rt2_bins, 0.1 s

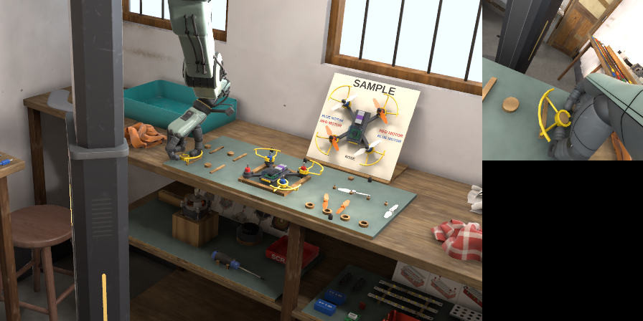R 187 500 10, -3 0 -100, -94 -35 3, 22, tips 22 28 128, 22 85 131, 8 52 89, -13 49 79. Base. Camera -202 -1378 838, 27 88 -40, 96 -27 6

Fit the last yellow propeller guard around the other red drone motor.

0 128 128 128 128 128 128 205 128 128 128 128 128 128 128 128 128 128 128 128 128 128 128
